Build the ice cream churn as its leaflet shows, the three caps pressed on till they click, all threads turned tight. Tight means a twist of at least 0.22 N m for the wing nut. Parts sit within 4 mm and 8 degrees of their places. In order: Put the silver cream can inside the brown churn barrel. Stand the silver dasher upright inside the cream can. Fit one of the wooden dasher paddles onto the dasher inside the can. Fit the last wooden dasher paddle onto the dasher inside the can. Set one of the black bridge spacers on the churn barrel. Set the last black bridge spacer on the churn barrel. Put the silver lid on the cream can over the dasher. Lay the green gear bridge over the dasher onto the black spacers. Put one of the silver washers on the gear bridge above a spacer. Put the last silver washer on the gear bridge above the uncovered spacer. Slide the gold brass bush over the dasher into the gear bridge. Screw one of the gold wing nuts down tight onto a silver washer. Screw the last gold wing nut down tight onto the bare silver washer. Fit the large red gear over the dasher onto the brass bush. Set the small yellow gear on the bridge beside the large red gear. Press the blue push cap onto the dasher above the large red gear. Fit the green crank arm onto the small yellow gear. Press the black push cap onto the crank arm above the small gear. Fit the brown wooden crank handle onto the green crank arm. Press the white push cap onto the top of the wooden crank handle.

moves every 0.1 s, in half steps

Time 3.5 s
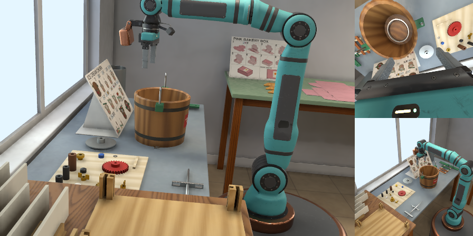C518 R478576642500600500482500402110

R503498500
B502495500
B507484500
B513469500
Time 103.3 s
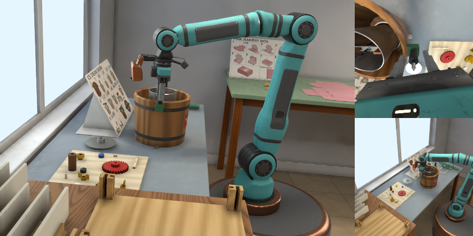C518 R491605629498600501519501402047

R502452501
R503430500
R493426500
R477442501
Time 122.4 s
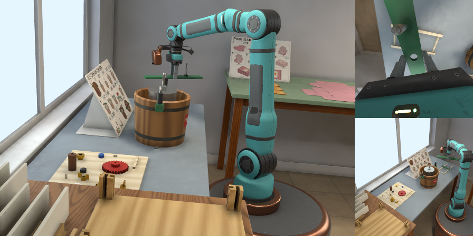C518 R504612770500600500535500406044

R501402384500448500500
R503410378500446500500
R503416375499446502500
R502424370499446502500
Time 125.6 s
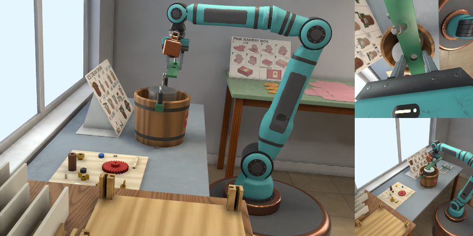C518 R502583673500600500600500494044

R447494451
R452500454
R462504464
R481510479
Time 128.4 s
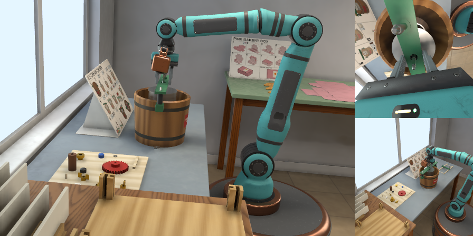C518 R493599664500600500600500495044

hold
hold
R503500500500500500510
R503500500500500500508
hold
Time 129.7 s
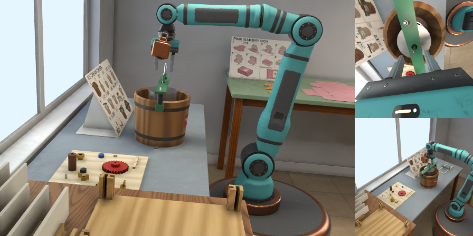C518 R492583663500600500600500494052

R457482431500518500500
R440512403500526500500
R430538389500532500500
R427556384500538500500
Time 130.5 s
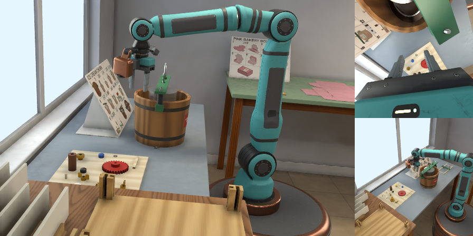C518 R468600626501600501587500451052

R440604403499550502500
R445612412499550502500
R451618419499548502500
R457626431499544502500
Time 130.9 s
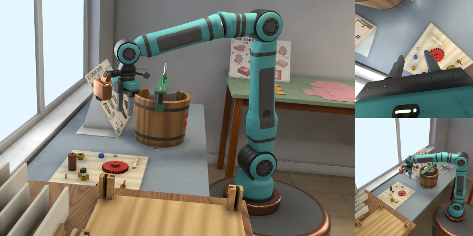C518 R458620610501600501568500427052

R464632441499540502500
R472630457499534502500
R481618471499526502500
R491594486499518502500
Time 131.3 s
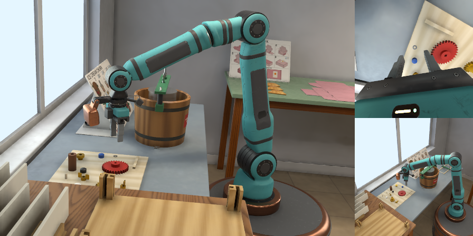C518 R453641603501600501554500416052

R498568493499512502500
R501542498
hold
hold
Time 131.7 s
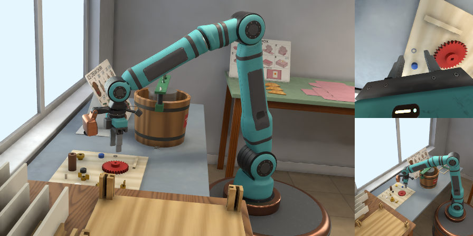C518 R453651602500600500549500413052

hold
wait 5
R502496504
hold
hold
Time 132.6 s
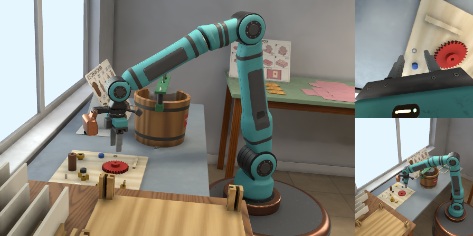C518 R453651602500600500549500413052

hold
R503508500500502500478
R503520500
R502532501
R502538501
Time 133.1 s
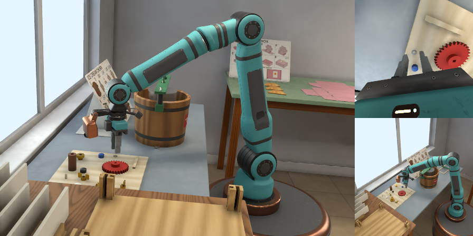C518 R453654602500600500549500413030

R502534501
R502524501
R502512501
hold
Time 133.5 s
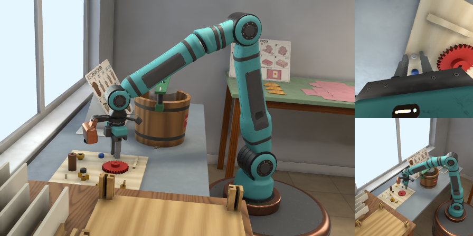C518 R453659602500600500549500413030

hold
R503502502500500500470
hold
hold
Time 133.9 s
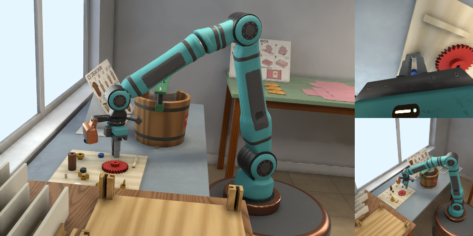C518 R453659602500600500549500413014

hold
R502498501
R502486501500500500500
R500466503
R495436516500504500500
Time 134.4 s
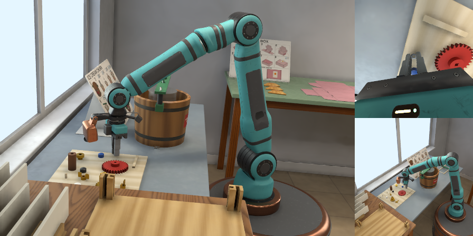C518 R453656602500600500549500413014

R487414535500510500500
R479400562500516500500
R477396582500518500500
R481396600500522500500
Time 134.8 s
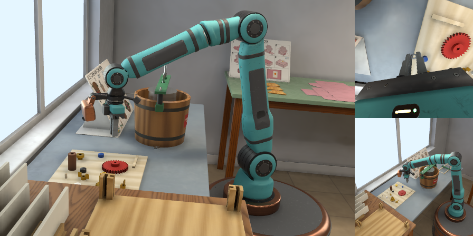C518 R449641611500600500541500409014

R486402609500524500500
R499408616500528500500
R509412619502528501500
R521416620503530500500
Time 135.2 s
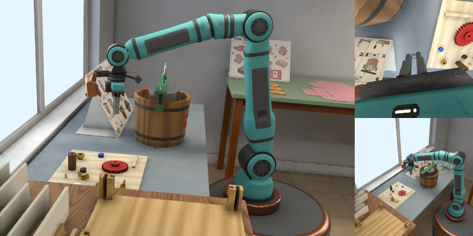C518 R448622634500600499524499403014

R530420621503530500500
R540426621501532498500
R550430621500532500500
R558432620502532501500
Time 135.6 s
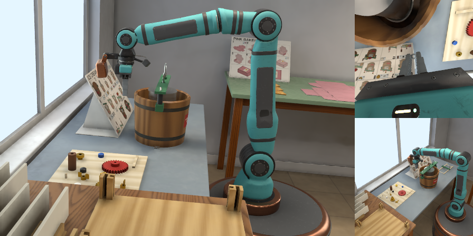C518 R455609656500600499504499400014

R566434616503530500500
R574438615503530500500
R580444611501530498500
R588446607501528498500
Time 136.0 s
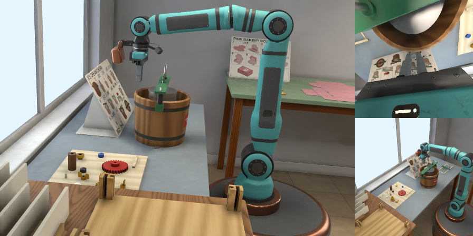C518 R468599676500600499485499401014

R593450603501526498500
R595454597503522500500
R595460590503520500500
R587468574503516500500
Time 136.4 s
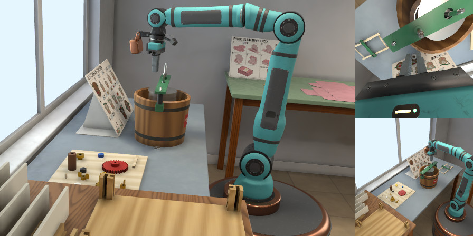C518 R484591693500600499472499404014

R572478558501512498500
R550492537
R531502523
R516506509
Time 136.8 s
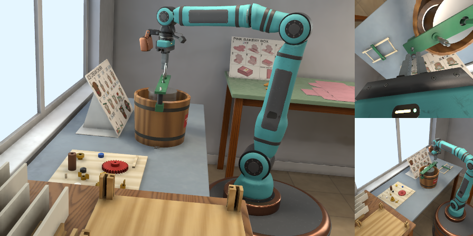C518 R493590700500600500468500405014

hold
hold
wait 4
R502498497
hold
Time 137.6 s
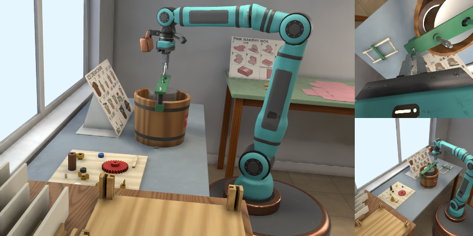C518 R493590700501600500468500405014

hold
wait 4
R508508499
R514516495
R514520495
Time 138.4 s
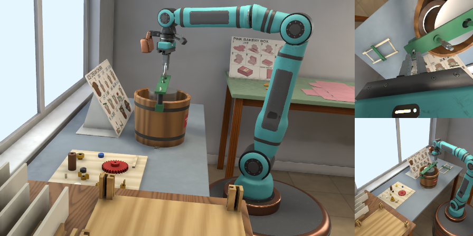C518 R494591700501600500468500405014

R508520496
R503518500
R503516500
R503514500
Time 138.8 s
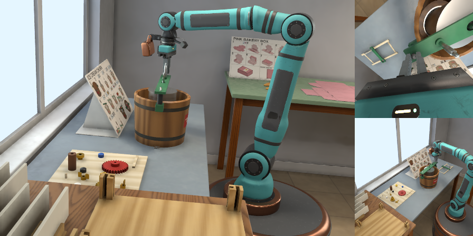C518 R495595699501600500468500405014

R503512500
R501508498
hold
hold
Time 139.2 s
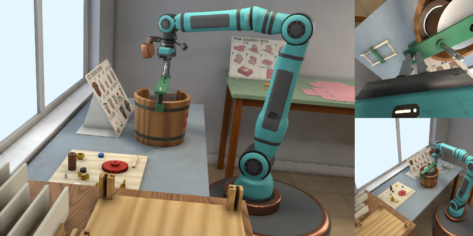C518 R495597699500600500468500405014

hold
hold
R503498500500502500516
hold
hold
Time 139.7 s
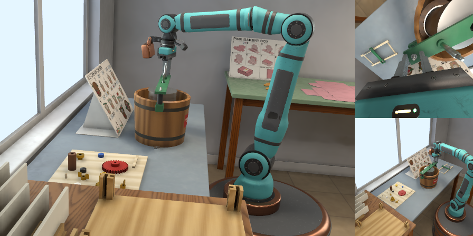C518 R495597699500600500467500406030

hold
R500490500
R500474500
R494456491
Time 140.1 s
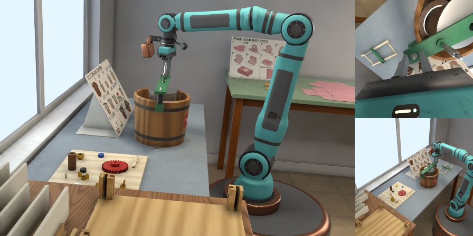C518 R495596699501600500467500406030

R483446475
R461448449500498500500
R438460419
R420472396
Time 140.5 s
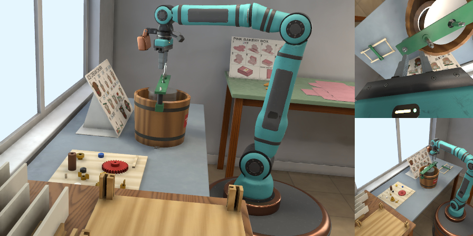C518 R490588694500600500468500405030

R412484383499498502500
R413494376499498502500
R414502374499496502500
R416508371
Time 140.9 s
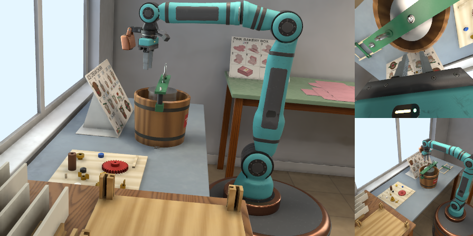C518 R473585670500600500469501405030

R418510369
R419514368499498502500
R420518369499496502500
R423522369
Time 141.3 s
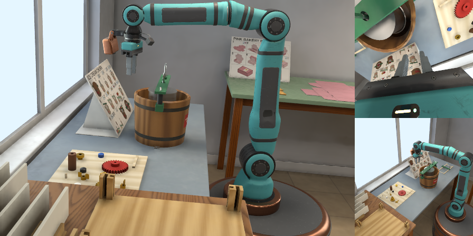C518 R458588647500600501471501404030

R426526368497496500500
R429528368
R430530366497496500500
R434532364
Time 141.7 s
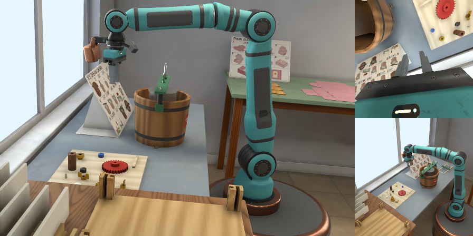C518 R444593624500600500473500404030

R437534364499496502500
R440538366
R443542366500496500500
R446546365
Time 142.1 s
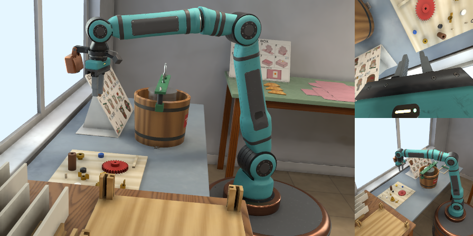C518 R433600599500600501475501403030

R448548365497496500500
R453550366
R457554366499496502500
R462560367
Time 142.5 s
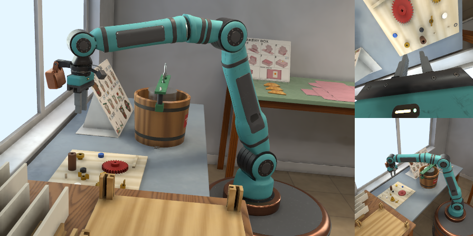C518 R424609575500600500477500403030

R466566368
R471570371497498500500
R475574372497496500500
R480582379
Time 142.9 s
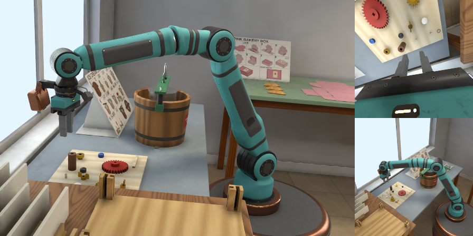C518 R418622551500600500479500402030

R487592383
R491602394499498502500
R497610406
R502610427
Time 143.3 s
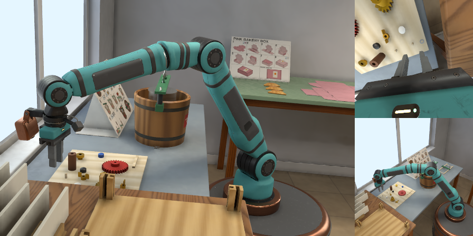C518 R416640531500600501480501402030

R503602452
R503582475500498500500
R504560491
R501536498
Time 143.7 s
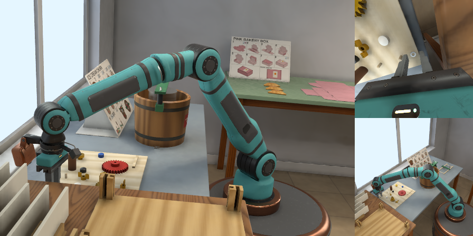C518 R416657524500600501481501402030

R502516501
hold
hold
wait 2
R502502501497500500470
